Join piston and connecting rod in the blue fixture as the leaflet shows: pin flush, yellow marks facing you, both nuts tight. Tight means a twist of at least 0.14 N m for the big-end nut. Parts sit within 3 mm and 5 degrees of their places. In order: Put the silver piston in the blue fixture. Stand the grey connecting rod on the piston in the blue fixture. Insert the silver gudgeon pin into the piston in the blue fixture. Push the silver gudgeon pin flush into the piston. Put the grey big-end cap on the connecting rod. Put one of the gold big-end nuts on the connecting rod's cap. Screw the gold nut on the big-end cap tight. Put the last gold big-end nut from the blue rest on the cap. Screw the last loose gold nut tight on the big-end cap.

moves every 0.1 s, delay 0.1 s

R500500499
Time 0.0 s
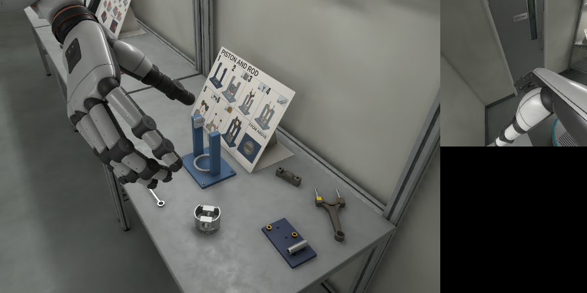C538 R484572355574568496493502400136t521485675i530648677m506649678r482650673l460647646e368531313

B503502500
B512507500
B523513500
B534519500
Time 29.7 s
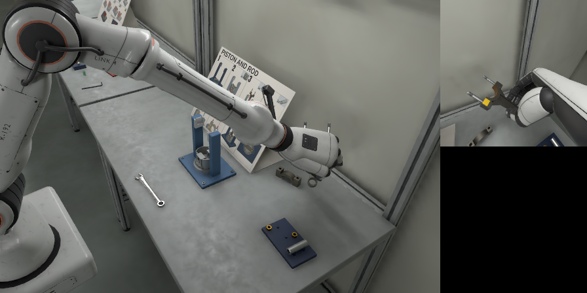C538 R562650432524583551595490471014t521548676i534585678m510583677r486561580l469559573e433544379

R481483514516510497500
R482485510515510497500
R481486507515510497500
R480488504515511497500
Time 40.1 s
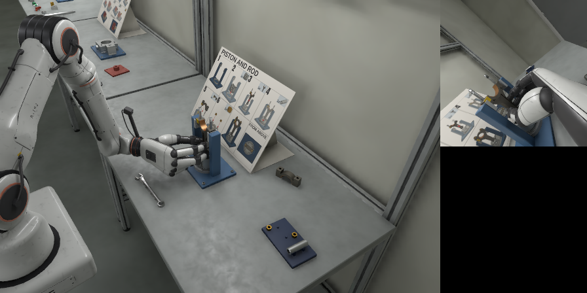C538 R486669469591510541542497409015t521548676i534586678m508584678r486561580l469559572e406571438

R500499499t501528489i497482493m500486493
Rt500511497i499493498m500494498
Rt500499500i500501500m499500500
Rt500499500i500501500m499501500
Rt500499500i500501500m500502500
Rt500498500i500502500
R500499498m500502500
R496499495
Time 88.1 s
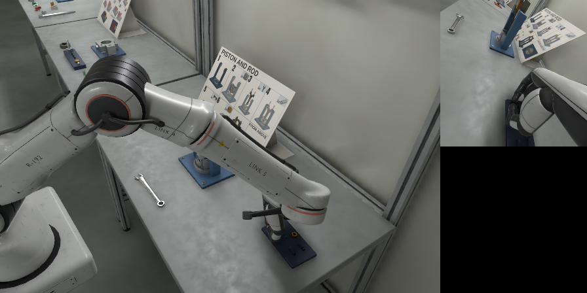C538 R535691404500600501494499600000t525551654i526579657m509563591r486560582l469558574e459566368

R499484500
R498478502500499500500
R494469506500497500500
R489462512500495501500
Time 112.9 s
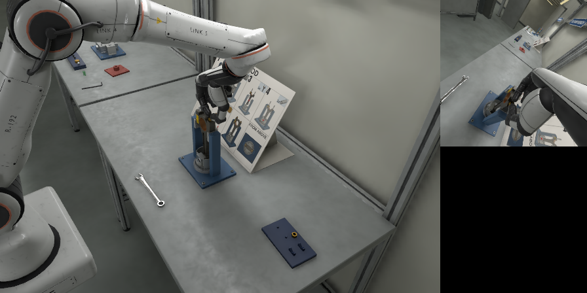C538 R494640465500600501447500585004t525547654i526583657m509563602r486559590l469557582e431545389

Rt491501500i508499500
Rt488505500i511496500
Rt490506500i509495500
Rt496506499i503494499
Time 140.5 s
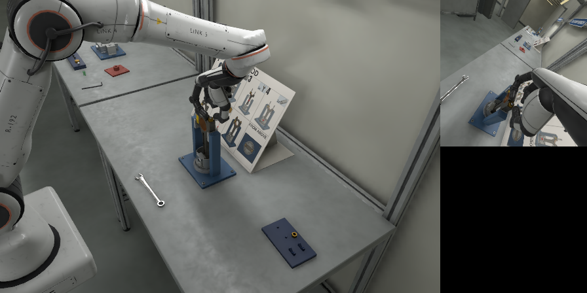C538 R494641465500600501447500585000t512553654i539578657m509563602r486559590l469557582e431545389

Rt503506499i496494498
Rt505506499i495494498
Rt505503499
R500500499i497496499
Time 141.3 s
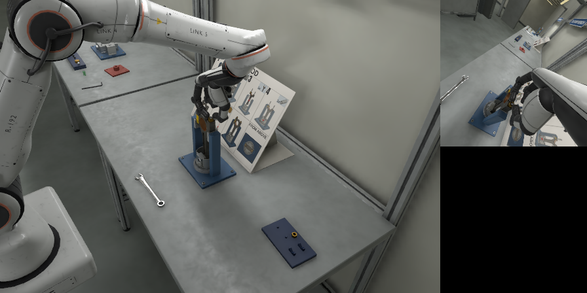C538 R494641465500600501447500585000t517552655i532578657m509563602r486559590l469557582e431546389

Rt508504498i495496497
Rt508504497
hold
Rt503499499i499501500
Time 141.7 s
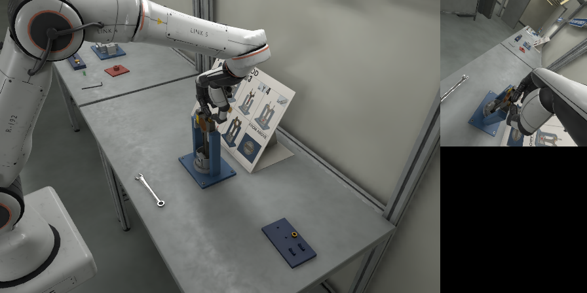C538 R494641465500600501447500585000t524551655i526579657m509563602r486559590l469557582e431546389

Rt501496500i499504500
Rt500496500i500505500
Rt496497500i503503500
R499498499t491501500i508499500
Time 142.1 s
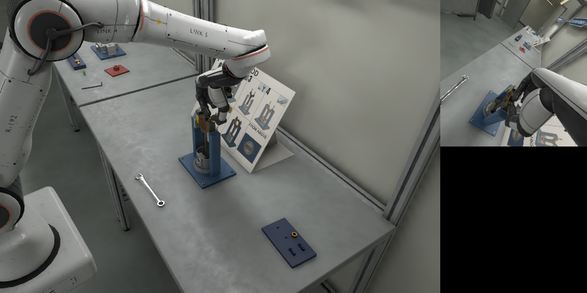C538 R494641465500600501447500585005t524547655i527583657m509563602r486559590l469557582e431546389

Rt488505500i511495500
Rt490506500i509494500
Rt496506499i503495499
Rt502506499i498494499
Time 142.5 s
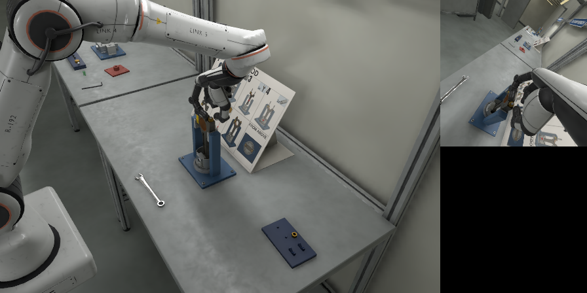C538 R494641465500600501447500585000t511553654i538577657m509563602r486559590l469557582e431545389

Rt505507499i495494498
Rt505504500
Rt505503499
Rt506503499i497496498
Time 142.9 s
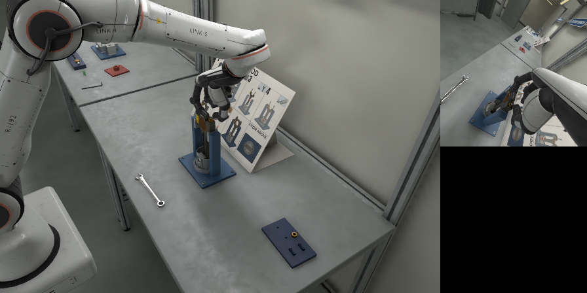C538 R494641465500600501447500585000t514555655i535576657m509563602r486559590l469557582e431545389

Rt506502498i496497497
Rt507502497i495497497
Rt508503497i495497497
Rt508503497i496496497
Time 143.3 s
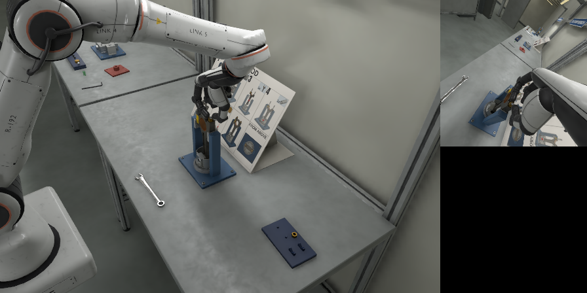C538 R494641465500600501447500585000t518552655i530579658m509563602r486559590l469557582e431545389

Rt508504498i497496497
hold
Rt503500499i498500499
Rt502497499i499503499
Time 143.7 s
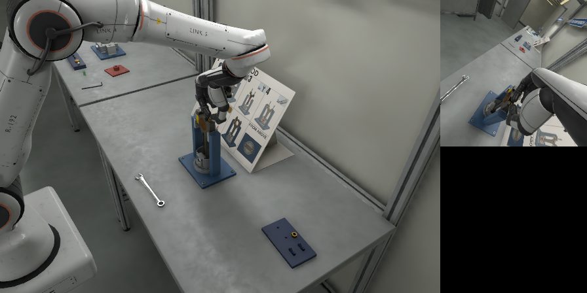C538 R494641465500600501447500585000t524551655i526580657m509563602r486559590l469557582e431545389

Rt501496499i499504499
Rt498496500i502504500
Rt493499500i507501500
Rt489503500i511497500
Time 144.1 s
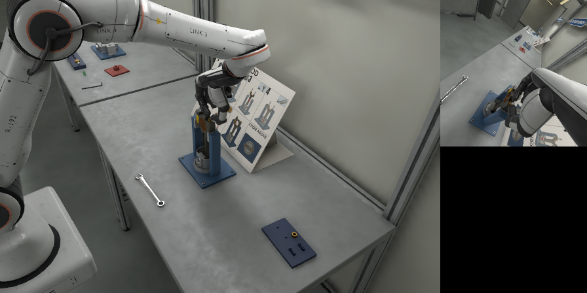C538 R494641465500600501447500585005t520547654i531583656m509563602r486559590l469557582e431545389

Rt488506500i510494500
Rt493506500i505494500
Rt500506500i499494500
Rt505507499i496494498
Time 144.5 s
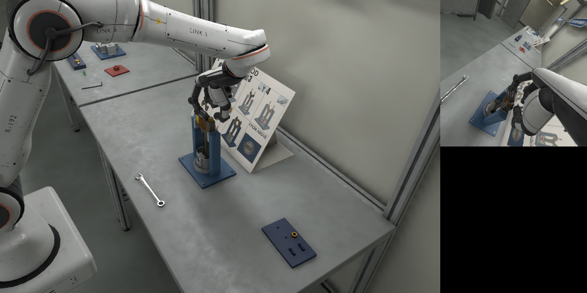C538 R494641465500600501447500585000t512554654i538576656m509563602r486559590l469557582e431545389

Rt506506499i496494498
Rt505504499i497496498
Rt505503499i497496498
Ri497497498
Rt505503498i496497498
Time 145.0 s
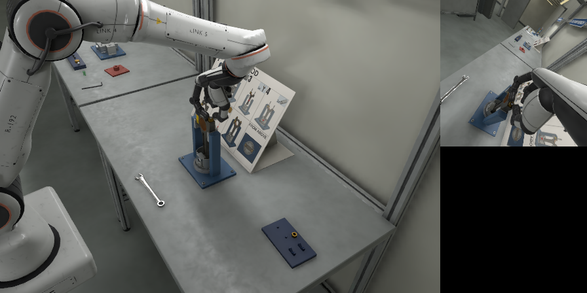C538 R494641465500600501447500585000t515554655i535576657m509563602r486559590l469557582e431545389

Rt505503498
Rt506503497
Ri497496497
hold
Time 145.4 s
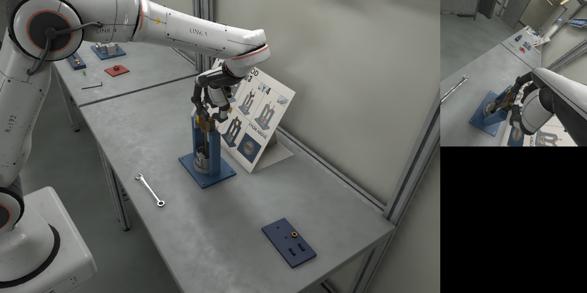C538 R494641465500600501447500585000t517552655i532578658m509563602r486559590l469557582e431545389

Rt505504498i498496497
Rt503503498i500497497
Rt500499499i501501498
R499499499t499496500i502503499
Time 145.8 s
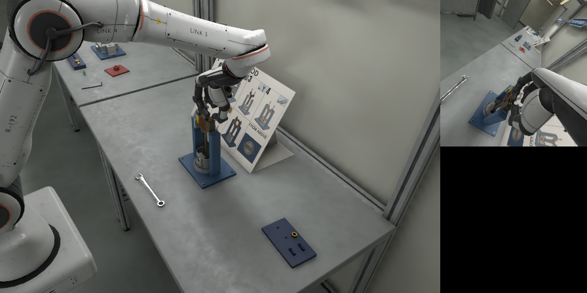C538 R494641465500600501447500585000t519552654i531579657m509563602r486559590l469557582e431545389

Rt499496500i501503500
Rt501496500i498503500
Rt504497500i496502500
Rt505498500i495502500
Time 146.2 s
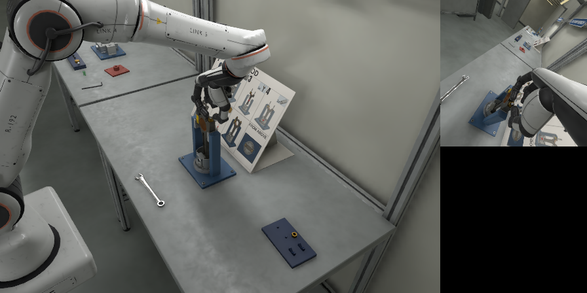C538 R494641465500600501447500585004t519548654i531582656m509563602r486559590l469557582e431545389

Rt499500500i501500500
Rt501501500i499502500m500499502r500499501
Rt503501500i498502500m500499504r500499502l500499502
Ri496502500r500499502
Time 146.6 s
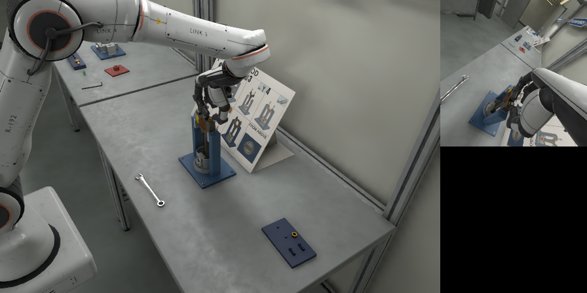C538 R494641465500600501447500585005t522547654i528585657m509562604r486558591l469557582e431545389

R500499499500497500500t502499500i497502500r500499502
R499499499500492500500l501499501
R499499499500487500500r500500501
R499499499499485500500
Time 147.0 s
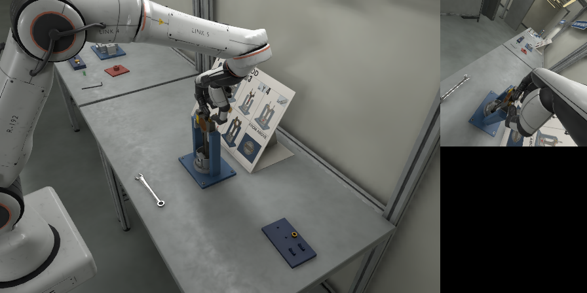C538 R494641465500600501440500580006t524547654i525586657m509562606r486557593l470555584e433547391

R499500499499484500500
R499500499499484501500
R499499499500485501500
R499499500500487500500
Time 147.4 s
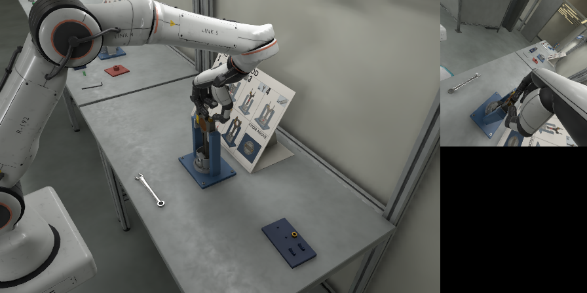C538 R494641465500600501421500561006t524546654i525587657m509562606r486557594l470555584e438552395

R499499499499490500500
R499499499499493500500
R499500499500495500500
hold
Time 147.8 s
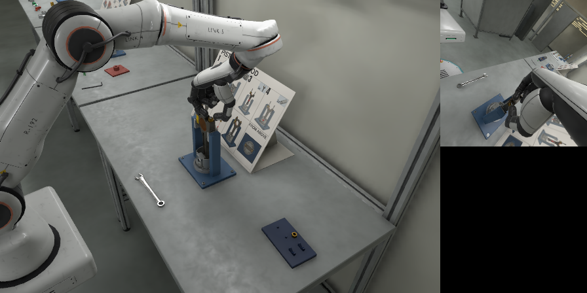C538 R494641465501600500414500551006t524546654i525587657m509562606r486557594l470555584e439554398

hold
hold
R499499500499501501500t500505500i501495500
R499500500
Rt500505500i501495500
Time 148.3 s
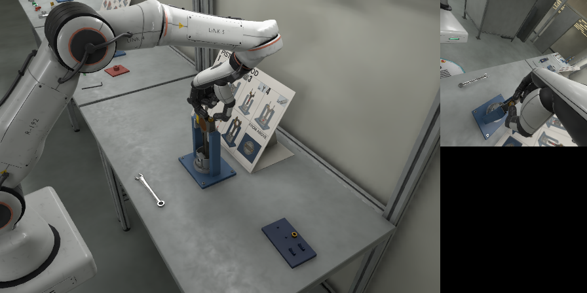C538 R493641465500600499414500551003t524549654i526584657m509562606r486557594l470555584e440555398

Rt500503500i500495500
Rt500498500i500495500
R499500499500501500500i500495500
R499500499500502500500t501503498i501496498m499500499
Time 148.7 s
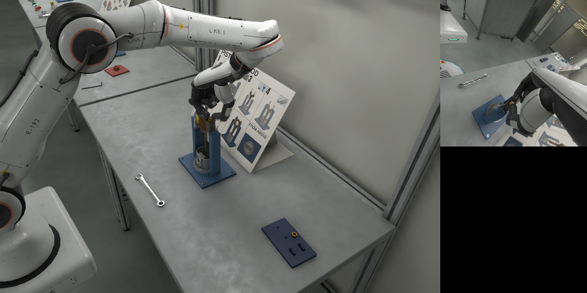C538 R493641465500600499414500551000t524550655i526578657m509562605r486557594l470555584e440555398

R500499498500504500500t502514494i503489493m500500496r500500497l500501497
R500499498500504500500t503522489i504481487m500499495r500500496l501500496
R500499498500504500500t503524487i504478485m500500495r500500496l501501496
R500499498500504500500t503525487i504477485m500500495r500500496l501501496
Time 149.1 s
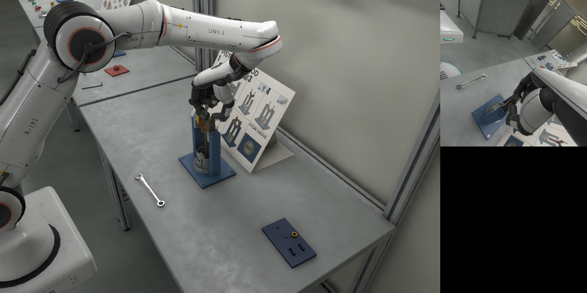C538 R493641465499600499417500556000t524551654i527578657m509562601r486557590l470556581e439554397

R500499498500504500500m500500496r500500496
R500499499501503500500m500500496r500501496l500501497
R500500499501502500500m500500496r500501496l500501497
R500500499500502500500m500500496r499501496l500501497
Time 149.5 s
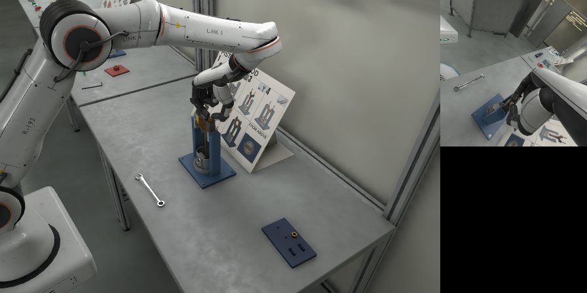C538 R493641465499600499420500560000t523551655i526579658m509562595r486558585l470557577e438553396

Rm500500496r499501496l500501497
R500500499500501499500
Rm500501497r500502498l500501498
R500500499500501500500
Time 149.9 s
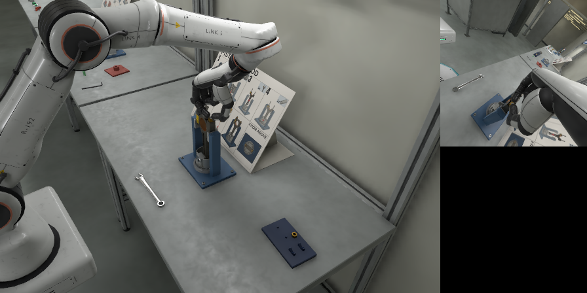C538 R493641465500600499421500561000t523551655i526579658m509562590r486559581l469559573e438552396

hold
Rt505525486m500501500r499502499
R499500499500501500500
hold
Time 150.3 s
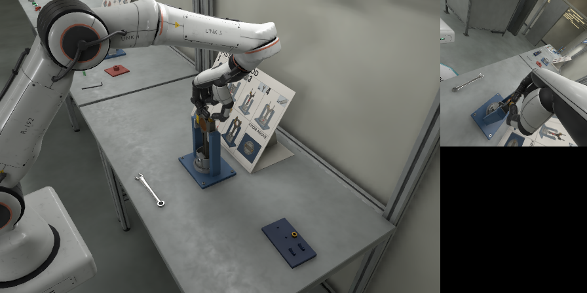C538 R493641465499600499422500562000t523551655i526579658m509564589r485561580l469559572e438552396

hold
R500500499500501500500
hold
hold
R500500499501504500500
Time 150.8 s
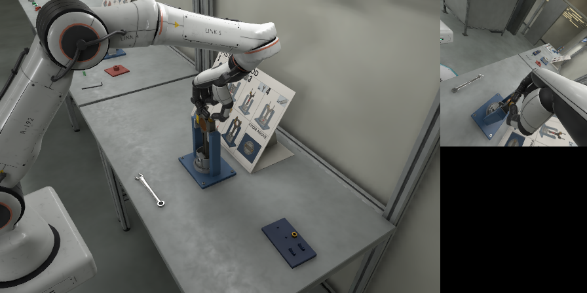C538 R493641465499600499422500563000t523551655i526579658m509564589r485561580l469559572e438552395

R500500499501508500500
R500500499500509500500
R500500499500509500500
R500500499500509499500
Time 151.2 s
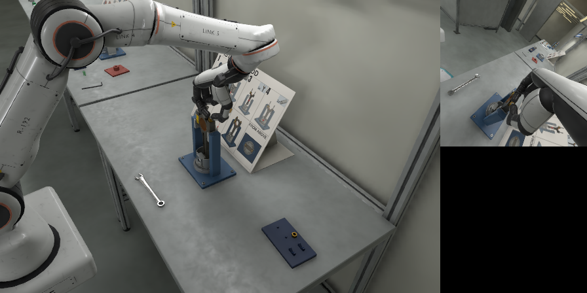C538 R494641465499600499430500571000t523551655i526579658m509564589r485561580l469559572e436550393

R500500499500509499500
R500500499500509500500
R501500499500509500500
R501500499500509500500
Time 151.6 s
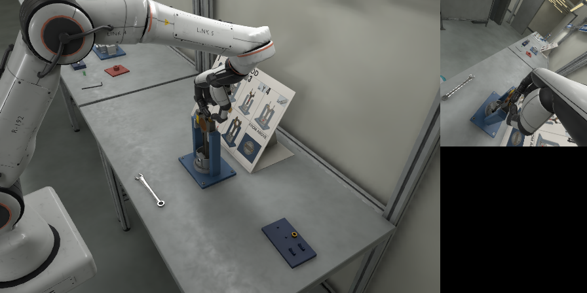C538 R494641465499600499440500580000t523551655i526579658m509564589r485561580l469559572e433547391

R500500499501510500500
R500500499501510499500
R500500499500509499500t506525486
R501500499500509500500
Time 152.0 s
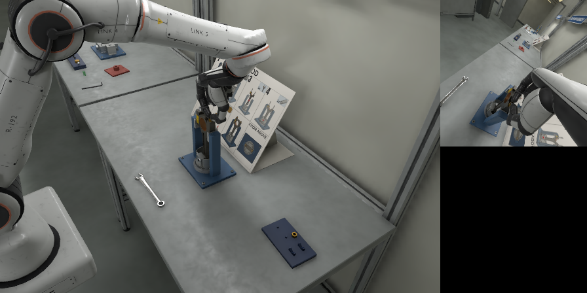C538 R494641465499600499451500587000t522551655i526579658m509564589r485561580l469559572e430545389

R501500498500509500500
R500500498500509500500
R500500498500509499500
R500500499500506499500
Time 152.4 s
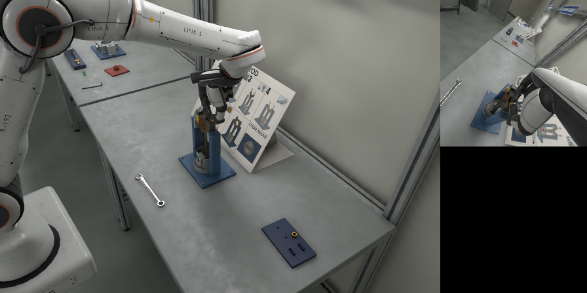C538 R494641464499600499463501593000t522551655i526579658m509564589r485561580l469559572e427543387

hold
R500500499501501500500
hold
hold
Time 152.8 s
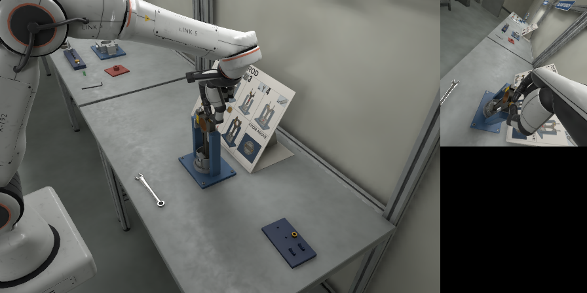C538 R494641464499600499466500594000t522551655i526579658m509564589r485561580l469559572e426542387

R500499499500500500500
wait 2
Rt507525486
R499499499500500500500
hold
